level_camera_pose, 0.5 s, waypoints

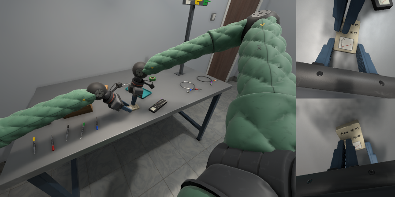R -90 429 557, -25 96 -9, 31 0 -95, 4. L -118 445 528, 60 74 29, 43 0 -90, 44. Camera 462, 0 58 81, 100 0 0
R478607389475596491531500405004 L471611382560574529543500410044

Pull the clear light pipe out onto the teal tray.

R478602390477597492533501406000 L471611382560574529543500410035
